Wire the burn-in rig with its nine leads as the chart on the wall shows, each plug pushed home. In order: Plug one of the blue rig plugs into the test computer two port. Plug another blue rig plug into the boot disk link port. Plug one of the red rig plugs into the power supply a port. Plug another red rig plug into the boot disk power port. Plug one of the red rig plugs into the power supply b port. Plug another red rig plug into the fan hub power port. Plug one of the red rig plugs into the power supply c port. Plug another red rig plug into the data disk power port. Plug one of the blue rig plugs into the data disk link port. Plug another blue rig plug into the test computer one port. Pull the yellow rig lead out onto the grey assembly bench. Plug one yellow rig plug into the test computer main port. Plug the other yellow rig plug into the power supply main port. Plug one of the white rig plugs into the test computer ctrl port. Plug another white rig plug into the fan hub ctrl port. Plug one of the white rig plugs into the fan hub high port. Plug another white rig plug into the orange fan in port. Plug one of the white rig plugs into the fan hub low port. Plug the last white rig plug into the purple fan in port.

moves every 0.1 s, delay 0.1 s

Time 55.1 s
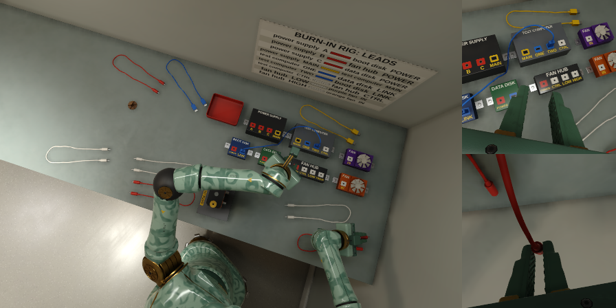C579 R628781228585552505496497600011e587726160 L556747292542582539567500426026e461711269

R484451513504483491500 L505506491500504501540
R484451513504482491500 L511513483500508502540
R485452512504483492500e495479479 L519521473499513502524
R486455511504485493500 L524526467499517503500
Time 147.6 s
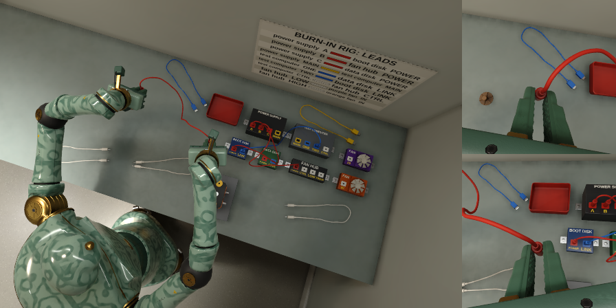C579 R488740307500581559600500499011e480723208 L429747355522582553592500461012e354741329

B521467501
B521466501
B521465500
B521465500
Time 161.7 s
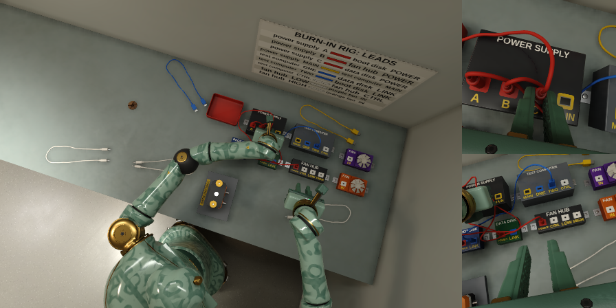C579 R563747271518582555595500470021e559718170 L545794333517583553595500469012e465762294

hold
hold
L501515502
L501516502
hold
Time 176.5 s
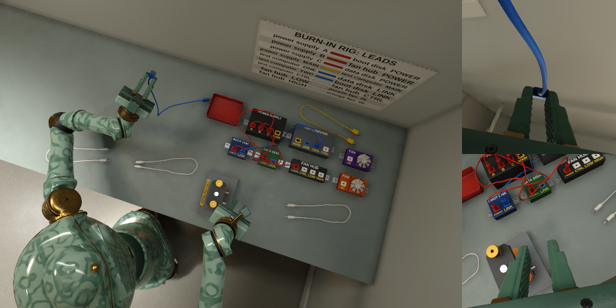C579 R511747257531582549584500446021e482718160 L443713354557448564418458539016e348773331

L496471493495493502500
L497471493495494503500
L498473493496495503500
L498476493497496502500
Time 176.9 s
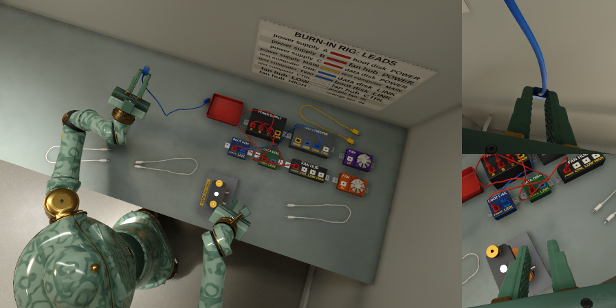C579 R511747257531582549584500446021e482718160 L441701351551455574415459534016e361771333

L499481495498498501500
L499485496498499501500
L499487497499499501500
L500487496499499501500
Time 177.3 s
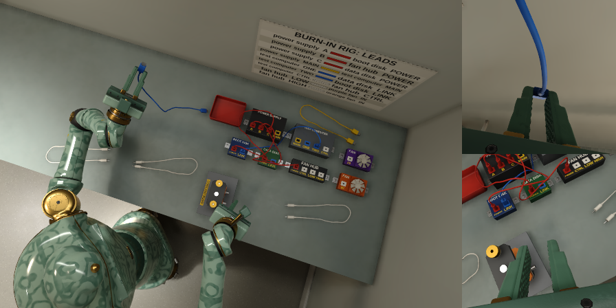C579 R511747257531582549584500446021e482718160 L441693349549459577415458532016e369766333

L501486496499500501500
L501486496499500501500
L500486496499500501500
L500487495499500501500
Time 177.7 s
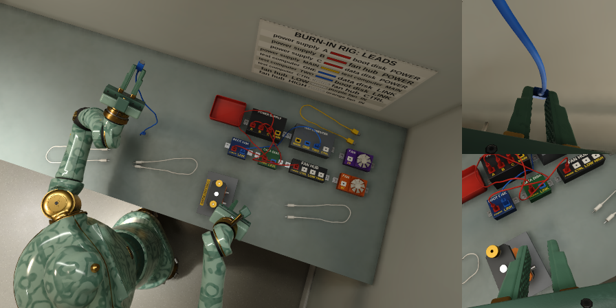C579 R511747257531582549584500446021e482718160 L441688348549462578415457532016e374762332

L500486495
L501487496
L501489497
L501492498500500500500
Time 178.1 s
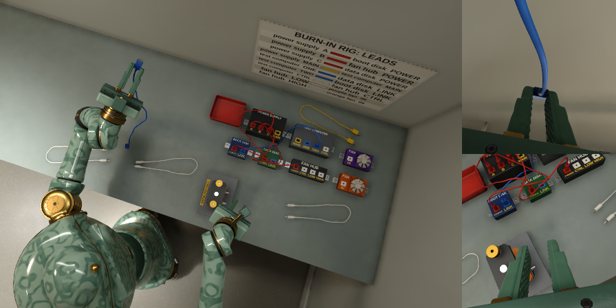C579 R511747257531582549584500446021e482718160 L442683346550463579416457533016e378758332

L500495498
hold
hold
hold
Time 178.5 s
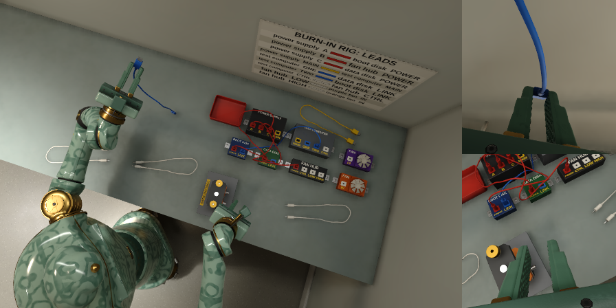C579 R511747257531582549584500446021e482718160 L442681345550463579416457533016e380757331

hold
L500499499
L502499498 B500500502
L504499497500501500500 B500500505
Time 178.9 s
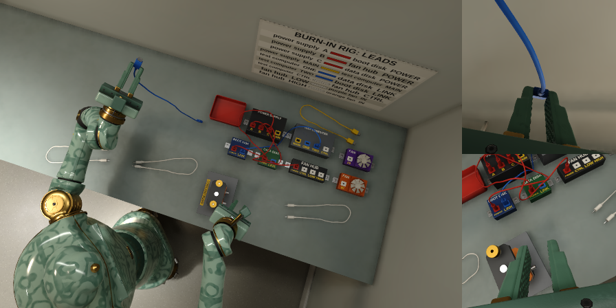C579 R511747257531582549584500446021e482718160 L442681345550463579416457533016e380757331

L506499496e503497499 B501500507
L507499495500502500500 B501500508
L509500494500502500500 B501500509
L511500493500503500500 B500500511
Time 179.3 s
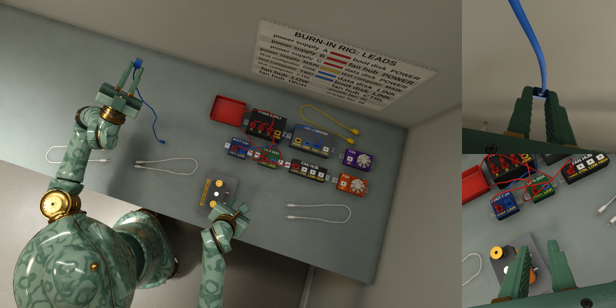C579 R510747260530582549585500448021e482718162 L442681346549463579416457533016e379756331

L513499492500503500500 B500500513
L514499490500503500500 B501500515
L515499489500503500500 B501500516
L518500489500503500500 B501500517
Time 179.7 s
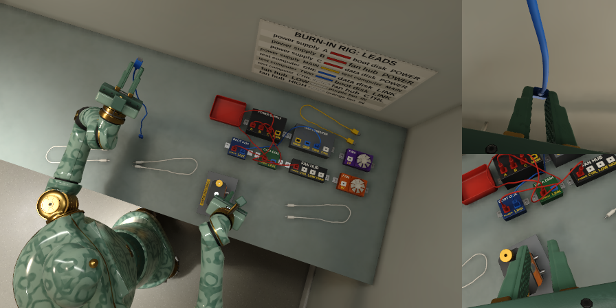C579 R508747265528582550587500451021e483718166 L442681345550463579416457533016e378756331

L519499488500504500500 B501500518
L519499487500504500500 B501500520
L520500487500505500500e512498496 B501500521
L521500487500505500500 B502500522
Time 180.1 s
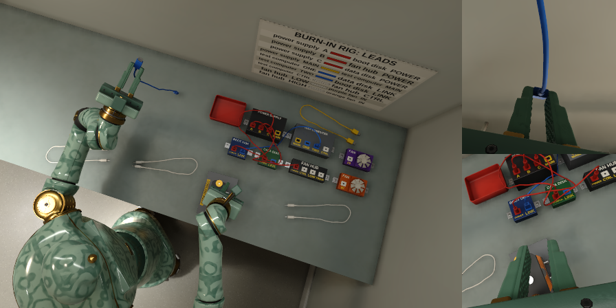C579 R504747273526582552590500456021e485718173 L442681345550464579416457533016e378756330

L523499486500505500500 B502500523
L524499485500505500500 B501500524
L524499484501505500500 B501500524
L523499483501505500500 B502500525
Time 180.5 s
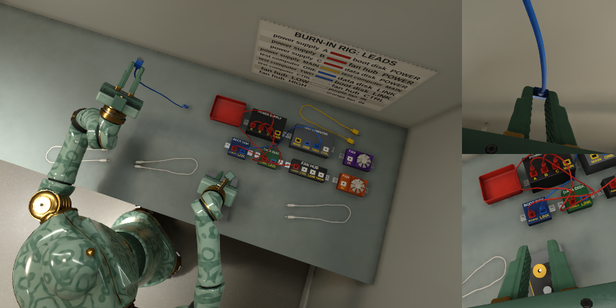C579 R499747282522582553592500462021e486718181 L443681346550464579416457533016e376755329

L525499484500505500500 B502500525
L526500485500505500500e517496493 B501500526
L525499483500505500500 B501500526
L524499483500505500500 B502500526
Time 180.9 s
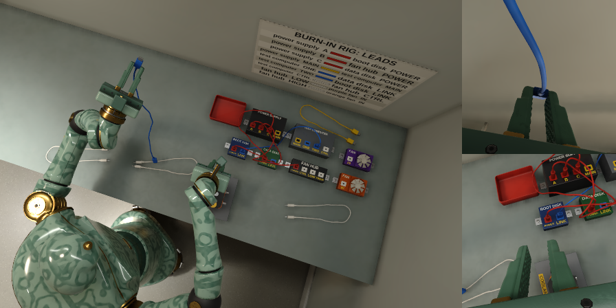C579 R492747292518582555595500468021e487718191 L443681346550464579416457533016e374755327

L526500484500506500500 B502500525
L526500485500505500500 B502499525
L525499484500505500500 B501499525
L523498483501505500500e515497493 B501500525
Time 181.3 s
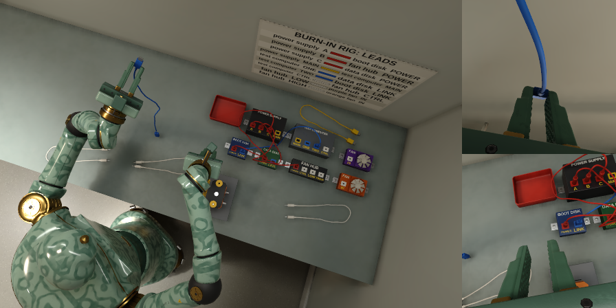C579 R485747302514582556597500476021e487718200 L442681346550464579416457533016e372754325

L523499484500505500500e513497494 B501500524
L522500487500505500500e515497493 B502500523
L523500486500505500500e515499493 B502500522
L521499486500504500500e514499493 B501500521
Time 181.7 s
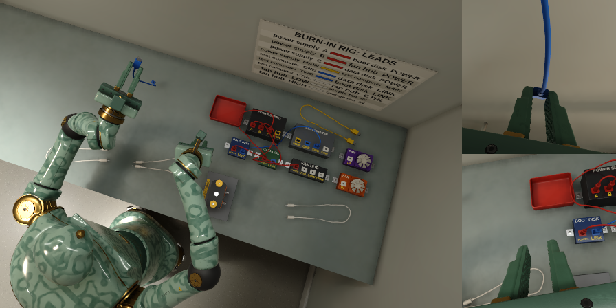C579 R477747310510582557598500483021e486718209 L442681346550464579416457533016e370753323

L518499487500504500500e512498494 B501500520
L518499487500504500500 B501500519
L518500489500504500500 B501500517
L517500490501503500500 B501500516
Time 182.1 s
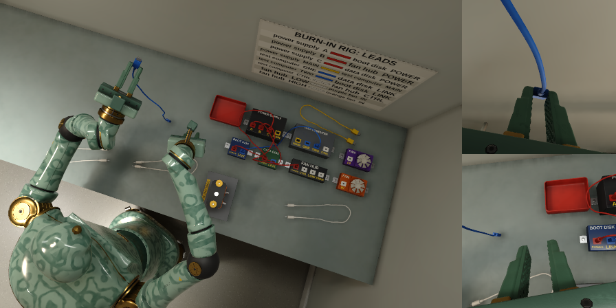C579 R470747317507582557599500488021e485718216 L442681346549464579416457533016e368752321

L514499490501503500500 B501500515
L512499491500503500500 B501500513
L511499493 B501500511
L509499494500502500500 B500500510
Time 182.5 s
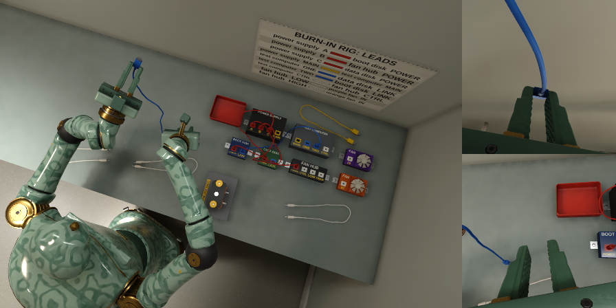C579 R465747322504582557600500493021e485718222 L442681346550464579416456533016e367752319

L507499494 B500500508
L505499495500502499500 B500500506
L504499496 B501500504
L503500499 B500500503
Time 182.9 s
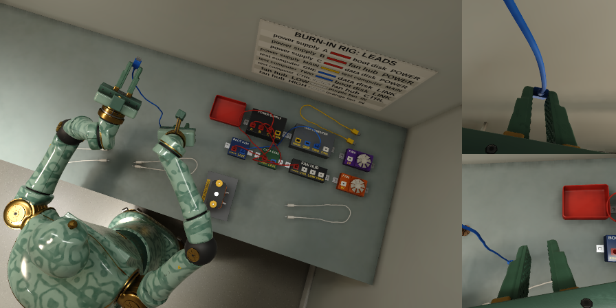C579 R462747324503582558600500495021e484718225 L442680346549463579416457533016e366752318

L501500499
hold
hold
hold
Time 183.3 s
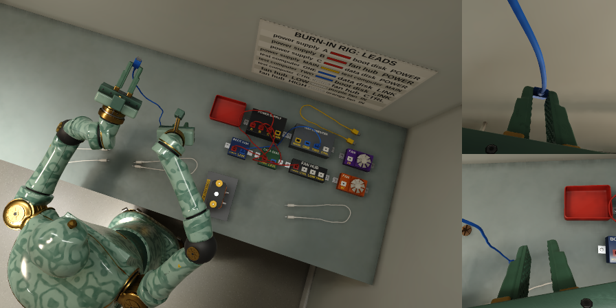C579 R461747324503582558600500496021e484718225 L442681346549463579416457533016e366752318

hold
hold
hold
R496511499499500500540
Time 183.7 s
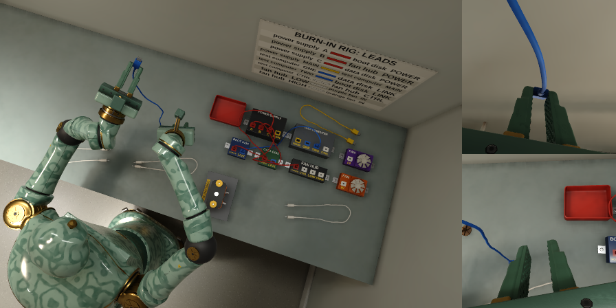C579 R461747324503582558600500496021e484718225 L442681346549463579416457533016e366752318

R492524500497500500540
R488538501495501500540
R485546501494501500533
R483551500493501500500
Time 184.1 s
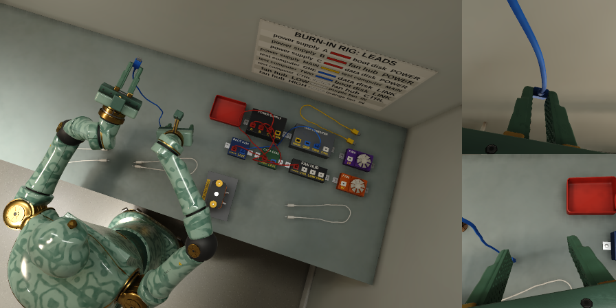C579 R459756325503584554600500495066e484721228 L442681346549463579416457533016e366752318

R483551500493501501500
R483551500494501501500e493514517
R484550500494501500500
R487542499495500500500
